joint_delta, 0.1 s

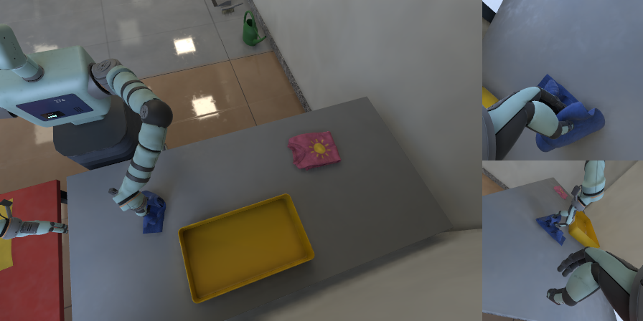R joints 99 64 -94 103 123 -41 -11, 513 -106 133, 0 1 -100, 34 94 1, 34, tips 12 16 104, 18 62 105, 4 63 105. L joints 109 54 -117 94 127 -64 52, 486 190 64, -58 16 -80, -76 23 61, 7, tips 12 -29 104, 19 -48 105, 3 -49 105. Torso joints 213. Base. Camera 786 464 998, -36 16 -92, 31 95 4

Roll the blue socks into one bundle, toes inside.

R500500500500500500500501t500500500i500499500m500500500 L475450502392606428507493t502485495i499510496m500505498 B500500500
